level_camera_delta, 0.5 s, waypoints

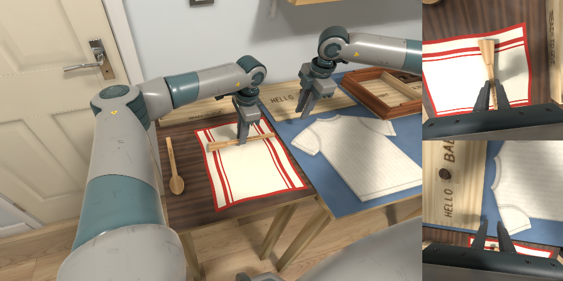R 319 518 613, -2 100 8, 23 8 -97, 26. L 97 564 532, 0 100 0, -23 0 97, 16. Base. Camera 598, -1 73 68, 100 2 0

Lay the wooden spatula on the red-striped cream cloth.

R500500500 L500515501500500500484 B500500500
